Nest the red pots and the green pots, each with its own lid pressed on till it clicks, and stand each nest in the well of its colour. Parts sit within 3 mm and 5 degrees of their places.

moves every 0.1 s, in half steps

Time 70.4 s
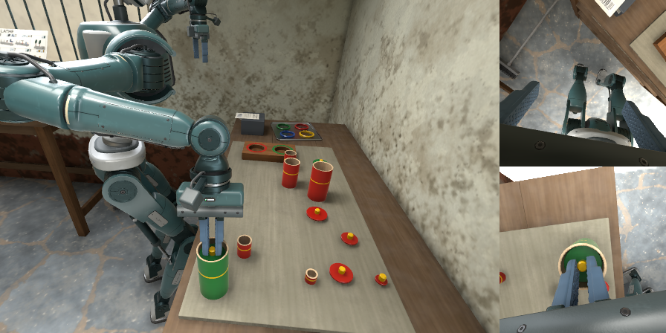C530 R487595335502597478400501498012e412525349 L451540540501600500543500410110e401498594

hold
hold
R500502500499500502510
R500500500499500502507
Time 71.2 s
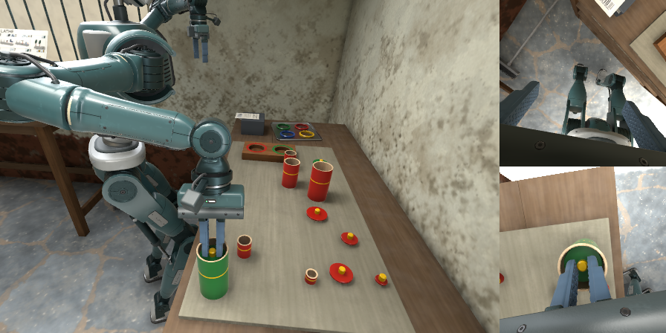C530 R487595335501597477400501498018e413525348 L451540540501600500543500410110e401498594

hold
R500492500
R500480500
R502462501499498502500e497496501
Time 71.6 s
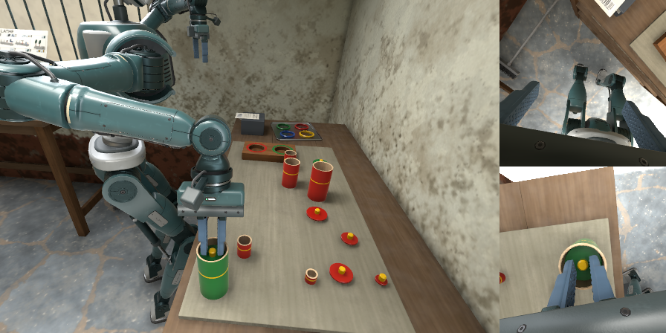C530 R487593335501597477400501498019e413525349 L451540540501600500543500410110e401498594

R506448501e500498500
R524452501500494500500e518498495
R544468502500492500513
R571484501497486501500
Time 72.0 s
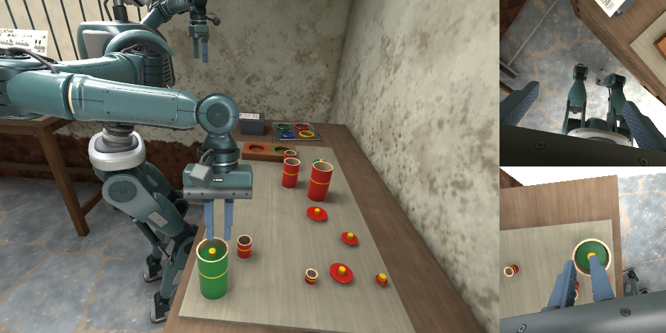C530 R491584335502597477400500494022e416524348 L451540540501600500543500410110e401498594

R590494502496480500500
R604500502494478499500e589508486
R606504503494478499500e591512491
R607514504495476497500e593516497
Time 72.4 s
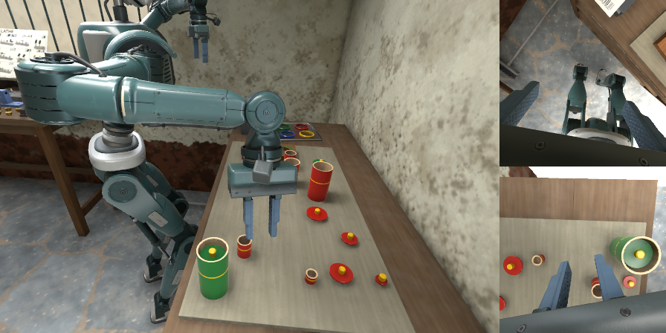C530 R511584336505596474402500479032e434525345 L451540540501600500543499410110e401498594

R604526502496476498500
R602536501496478498500
R599540502495478497500
R599542502495478497500
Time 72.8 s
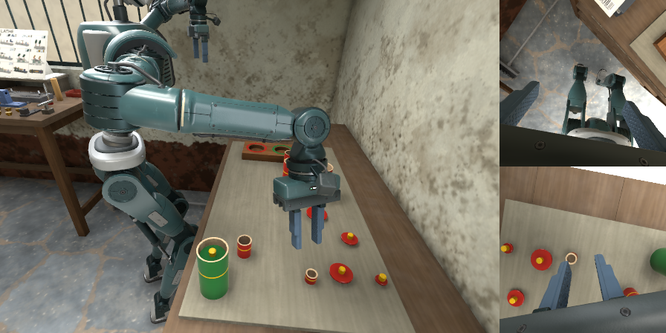C530 R530589337510596472406500465032e453528347 L451540540501600500543500410110e401498594

R599542502495478497500
R599544502495478497500
R597544503495478497500
R597544503495478497500
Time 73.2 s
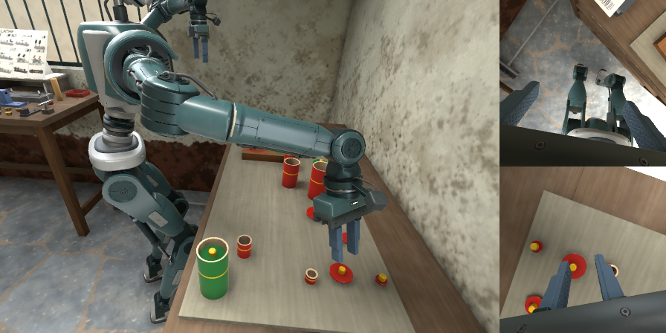C530 R554599338517594471414500449032e471532354 L451540540501600500543500410110e401498594

R595544502497480496500
R584542501497484496500
R571536501496490498500
R551528501
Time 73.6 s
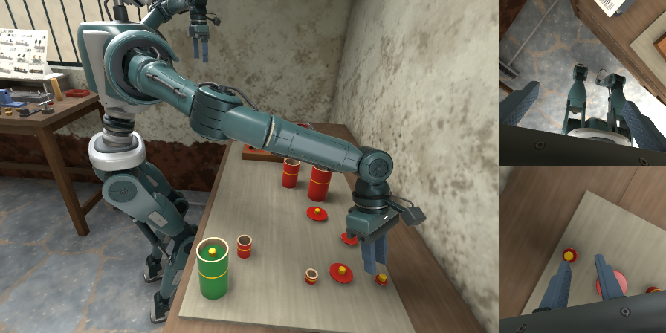C530 R572607339521593471420500440032e488538366 L451540540501600500543500410110e401498594

R534520499
R517510497
hold
hold
